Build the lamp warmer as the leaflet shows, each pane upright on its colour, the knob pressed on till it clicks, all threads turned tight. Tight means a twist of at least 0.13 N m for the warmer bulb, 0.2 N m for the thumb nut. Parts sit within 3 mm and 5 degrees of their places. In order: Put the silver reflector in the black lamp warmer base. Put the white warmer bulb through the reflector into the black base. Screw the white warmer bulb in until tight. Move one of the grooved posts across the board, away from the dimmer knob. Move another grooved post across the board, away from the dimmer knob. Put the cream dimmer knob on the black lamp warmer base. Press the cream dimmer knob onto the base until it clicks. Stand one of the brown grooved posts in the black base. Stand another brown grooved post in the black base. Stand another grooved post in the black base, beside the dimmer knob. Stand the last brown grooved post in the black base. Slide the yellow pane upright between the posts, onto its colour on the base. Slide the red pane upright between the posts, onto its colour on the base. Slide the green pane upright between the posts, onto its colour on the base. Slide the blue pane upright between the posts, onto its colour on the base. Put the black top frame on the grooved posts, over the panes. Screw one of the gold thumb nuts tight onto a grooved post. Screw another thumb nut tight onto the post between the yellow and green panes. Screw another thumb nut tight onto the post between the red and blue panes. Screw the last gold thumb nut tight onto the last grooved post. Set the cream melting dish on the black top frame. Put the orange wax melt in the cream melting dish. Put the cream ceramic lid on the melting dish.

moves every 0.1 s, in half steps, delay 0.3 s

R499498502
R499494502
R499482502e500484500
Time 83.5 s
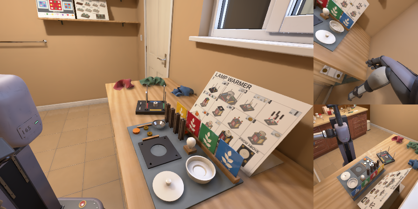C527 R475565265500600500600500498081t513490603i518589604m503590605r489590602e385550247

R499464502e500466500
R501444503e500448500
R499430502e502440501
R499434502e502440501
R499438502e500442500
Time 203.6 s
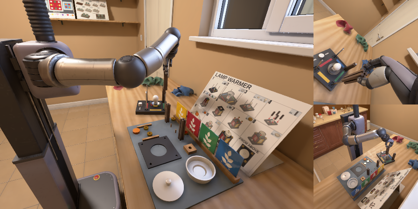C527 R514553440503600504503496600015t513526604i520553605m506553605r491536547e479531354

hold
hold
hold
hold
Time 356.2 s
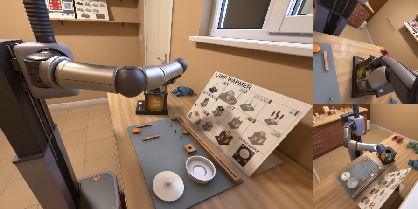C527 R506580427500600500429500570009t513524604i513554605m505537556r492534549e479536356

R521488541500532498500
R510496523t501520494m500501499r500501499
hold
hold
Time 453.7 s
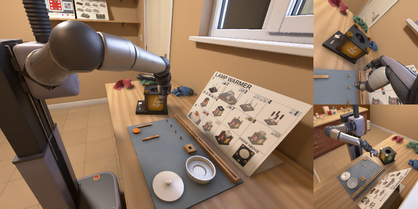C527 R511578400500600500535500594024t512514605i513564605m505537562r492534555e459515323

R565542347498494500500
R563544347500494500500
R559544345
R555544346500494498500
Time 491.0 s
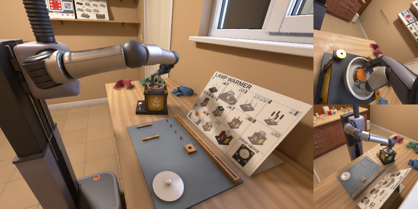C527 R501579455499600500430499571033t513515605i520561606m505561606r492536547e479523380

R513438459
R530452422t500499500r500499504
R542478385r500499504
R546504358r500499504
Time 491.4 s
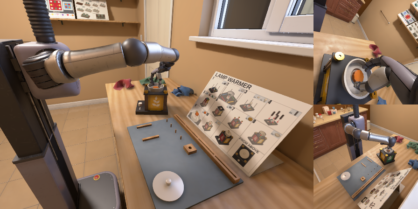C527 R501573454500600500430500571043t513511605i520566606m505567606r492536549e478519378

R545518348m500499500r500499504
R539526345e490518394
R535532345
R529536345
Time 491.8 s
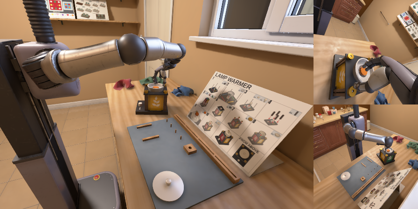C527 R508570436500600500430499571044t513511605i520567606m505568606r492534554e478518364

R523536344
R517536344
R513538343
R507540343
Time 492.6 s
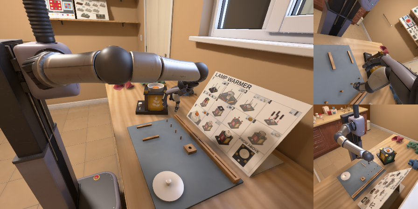C527 R516582385500600501430499571044t513511605i520567606m505567606r492534556e471525335

R480542343
R476542343498500500500
R473540348
R472538362
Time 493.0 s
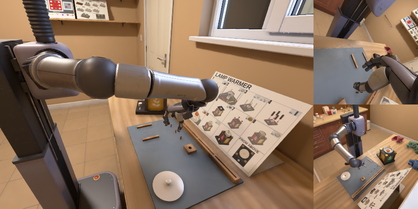C527 R515589360500600501430499572044t513511605i520567606m505567606r492534556e464529325

R473534378
R475526406
R481518431
R487510459
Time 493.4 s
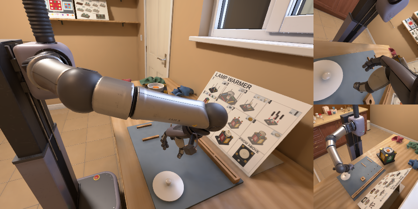C527 R511595335500600501430499572044t513511605i520567606m505567606r492534556e459532320

hold
hold
hold
hold
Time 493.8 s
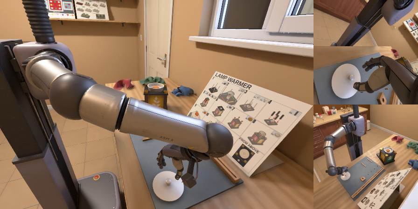C527 R509598324500600501430499572044t513511605i520567606m505567606r492534556e458534318

hold
hold
hold
hold
R500498504
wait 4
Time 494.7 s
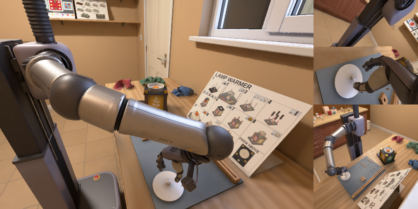C527 R509599324500600500430500572044t513511605i520567606m505567606r492534556e458534318

R498512502t500505500i500495500m500495500
R496526504
R496544504t500505500
R496552504t500505499i500498499m500497499r500500499
R498548502t500501500i500499500m500499500r500499500
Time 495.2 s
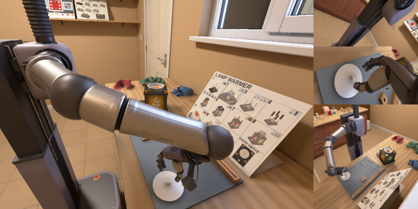C527 R509600324500600500430500572039t513513605i520565606m505565606r492534556e458534319

R498538502r500499500
R498522502r500500501
Rr500501500
hold
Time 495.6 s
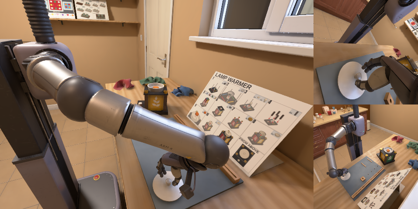C527 R508607324499600500430499572032t513517604i520562605m505562605r492533555e460537321

hold
Rt500505500i500495500m500495500
Ri500494500m500494500
Rt500505500i500494500m500494500
Rt500505500i500494500m500494500
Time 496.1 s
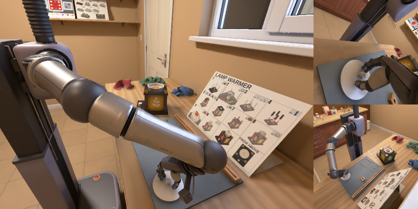C527 R508610324500600500430500572033t513516605i520562606m505562606r492534555e461537321

Rt500504500i500494500m500494500
Rt500504500i500493500m500494500
Rt500499500i500493500m500494500
Ri500496500m500494500
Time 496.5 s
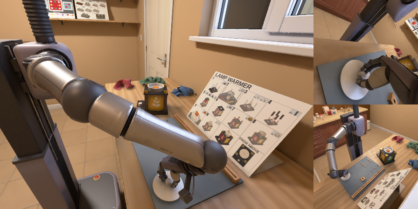C527 R508610324500600500430500572018t513523605i520554606m505554606r492534555e461537321

Rt500505499i499496499m500498499
Rt501515496i499494497m500497497r500500498
Rt502522493i498492496m499494496
Rr500500497
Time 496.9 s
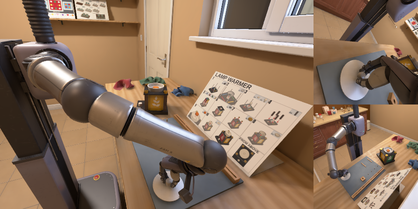C527 R508610324500600500430500572014t513522605i520548606m505547606r492534555e461537321

R498494502t502518494i498490496m499492496
R498478502i498489496r500500498
R501460508t502518494r500500498
R506440532
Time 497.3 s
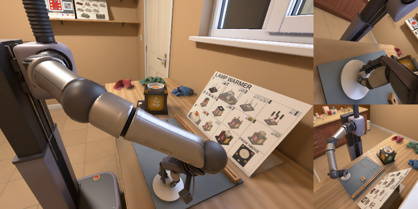C527 R508610324500600500430500572010t513526604i520549606m505548605r492534553e461537321

R513430563i497489496r500500498
R519424601t502519493i497488495m500492496r500500498
R523426627r500500498e513478513
R525428645r500501498
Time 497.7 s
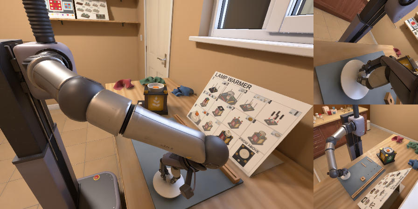C527 R509604326500600500430500572009t513526604i521549606m504547605r492534551e459534320

R521434651
R517436655
R514440657
R510442660t503519493r500501499
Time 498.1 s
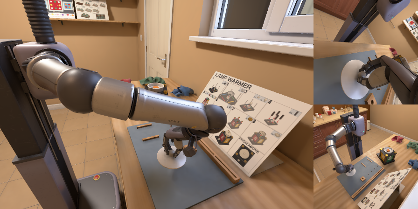C527 R513592346500600500430500572009t512526604i522548605m505547605r492535548e462530323

R504444660
R500446660
R494448659
R488450659e534476576
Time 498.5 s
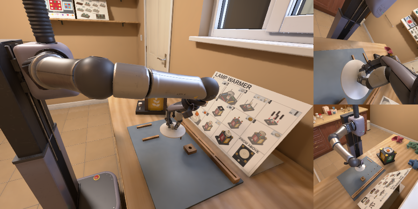C527 R516583371500600500430500572009t512526604i522548605m505548605r492536547e468525332

R484452660e530478580
R478454660e528482584
R472456660e525482590
R466460661t504520493i496488495
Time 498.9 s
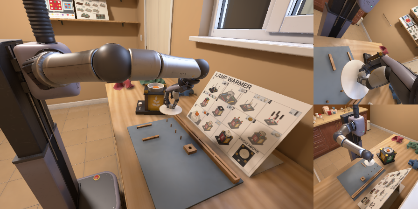C527 R515575396499600500430500572009t512526604i522548605m505548605r492536547e474521344

R460462659
R456468660
R449472656
R450484640
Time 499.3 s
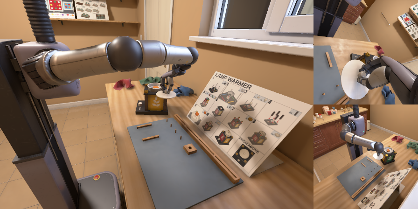C527 R511569422499600500430500572009t513526604i521548605m505547605r492536547e478518359

R454496618
R466510583
R476518552
hold
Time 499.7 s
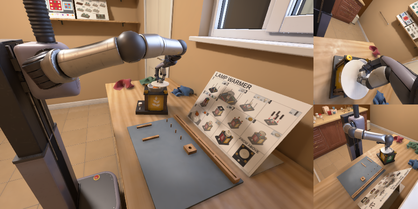C527 R504565446499600500430500572009t513526604i521548605m505547605r492536547e478516375

R493508509
hold
R496498500500498498500
hold
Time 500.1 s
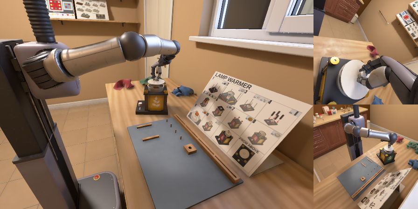C527 R501568455499600500430500572009t513526604i521548605m505547605r492536547e477517380

hold
R498498500500500500500
hold
Ri496487495m500493497
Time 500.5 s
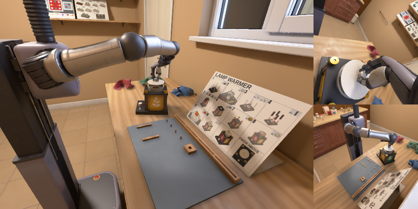C527 R501568455500600500430500571009t513526604i521548605m505547605r492536547e477517380

hold
hold
hold
hold
R496498500
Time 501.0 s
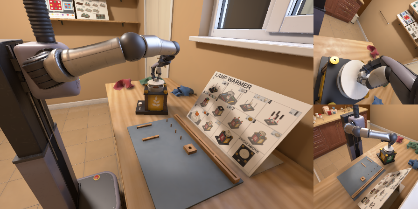C527 R501568455500600500430500571010t513526604i520550606m505547605r492536547e477517380

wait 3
R496498500498500502500
R496498500498500504500
R496502500498500506500
R496506500
R498510500
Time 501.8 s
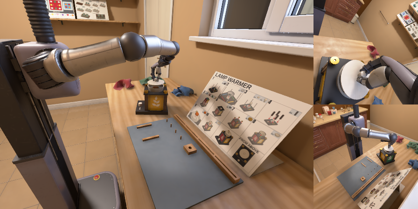C527 R501568455499600500430500571010t513526604i519550606m505547605r492536547e477517380

R498512500t502519493
R498514500
R498514500
R496512500
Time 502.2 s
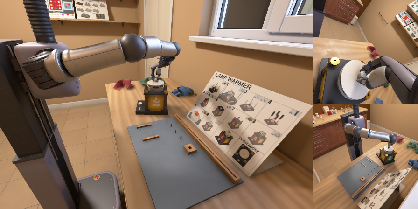C527 R500569455497600499430498571010t513526604i519550606m505547605r492536547e478518381

R496512500
R496512500
hold
Rt501519493
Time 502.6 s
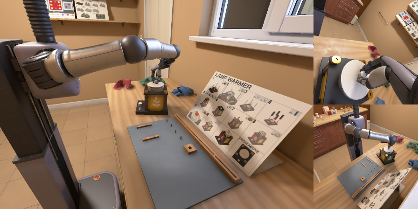C527 R500572455497600499430498571010t513526604i519550606m505547605r492536547e478519381

hold
hold
Rt500511497i499492498m500496499
Rt500501500i500499500m500499500
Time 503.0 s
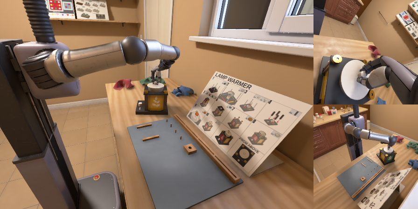C527 R500573455497600500430498571011t513525605i520550606m505548605r492536547e478520381

R498498502t500499500i500501500m500501500
R498494500t500498500i499503500m500503500
R498480500t500497500i499504500m500504500
R494462498t500494500i500508499m500509500r500499502e500490494
R477440494t500492500i500510499m500512500r500499504
R455428485t500495500i501507499m500509500r500499504
R416434472r500499505
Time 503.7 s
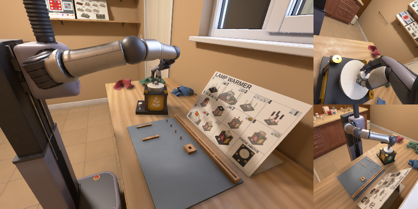C527 R500571455497600499430498571020t513521605i519555606m505553605r492536547e478519381

R383448460r500499504
R366468454r500499504
R372482455
R395492464
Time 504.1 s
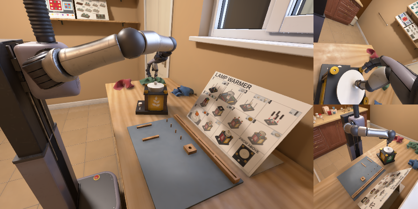C527 R490561451497600499430499571033t513516605i520562605m505562605r492534553e476511371

R422496476
R453498485
hold
hold
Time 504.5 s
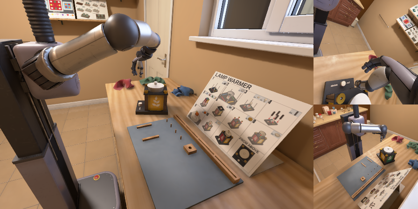C527 R472558445498600500430499571033t513516605i520562605m505562605r492534555e473505360

hold
hold
hold
hold
R498500504
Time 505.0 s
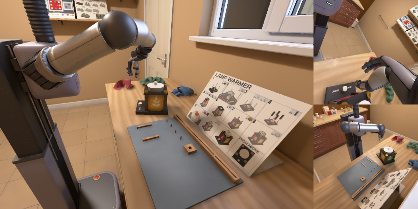C527 R470558444497600500430498571033t513516605i520562605m505562605r492534555e473505358

hold
hold
hold
hold
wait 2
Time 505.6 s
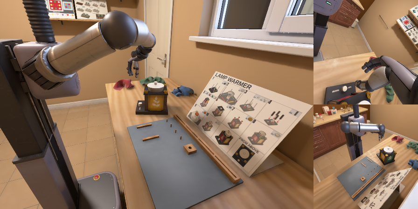C527 R470558444497600500430498571033t513516605i520562605m505562605r492534555e473505359

hold
hold
hold
hold
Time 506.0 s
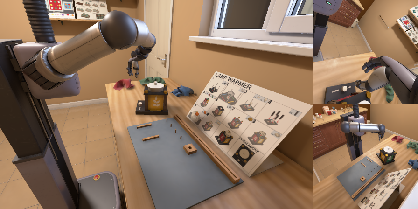C527 R470558444497600500430498571033t513516605i520562605m505562605r492534555e473505359

hold
hold
hold
hold
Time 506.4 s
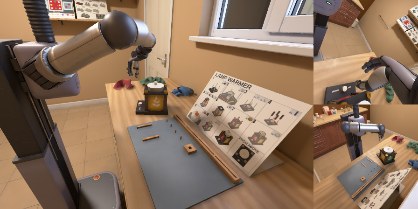C527 R470559444497600500430498571033t513516605i520562605m505562605r492534555e473505359

done
